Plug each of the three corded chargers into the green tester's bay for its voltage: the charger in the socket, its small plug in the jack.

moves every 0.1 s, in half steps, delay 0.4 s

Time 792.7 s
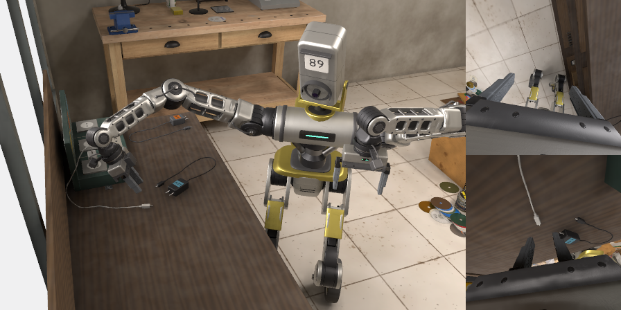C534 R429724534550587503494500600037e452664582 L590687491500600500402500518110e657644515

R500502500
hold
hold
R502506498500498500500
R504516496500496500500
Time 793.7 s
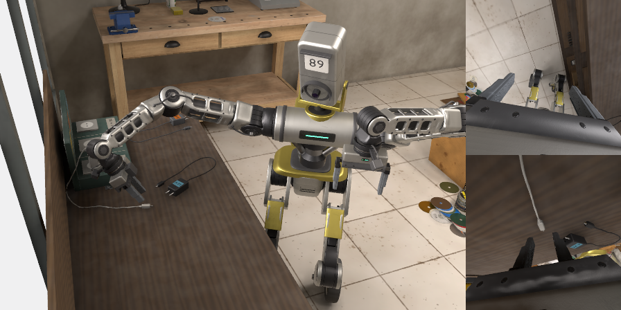C534 R431731533552585504492500600037e451667581 L590687491500600500402500518110e657644515

R504516500e495514508
R502508500e498508504
hold
hold
R500500500500500500463
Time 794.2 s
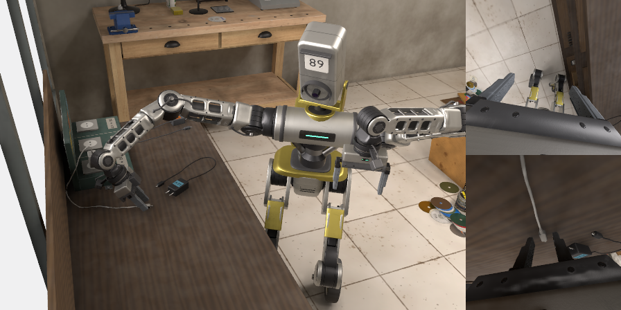C534 R433739533552585506490500599037e450671582 L590687491500600500402500518110e657644515

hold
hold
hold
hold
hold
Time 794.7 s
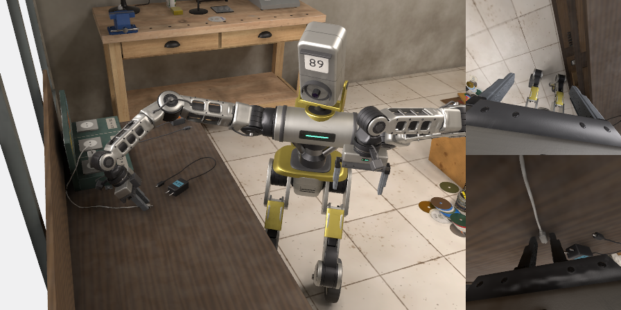C534 R433739533552585505490500599012e450671582 L590687491500600500402500518110e657644515

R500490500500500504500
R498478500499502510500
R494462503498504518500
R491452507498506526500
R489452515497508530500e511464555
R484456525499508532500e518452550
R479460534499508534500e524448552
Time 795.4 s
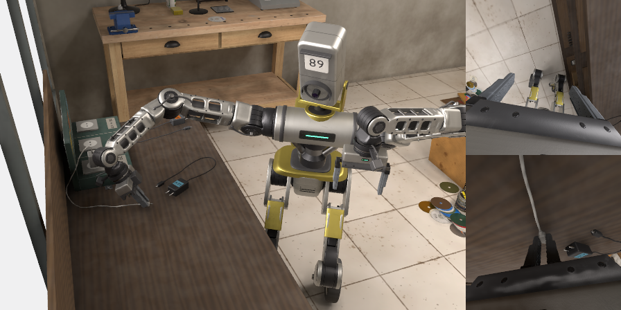C534 R432735533545589504491500600012e450669587 L590687491500600500402500518110e657644515

R476466542499508536500e532444555
R476468548499508536500e538442551
R476468548501510536500
R476468548501510536500
R476468548501508536500
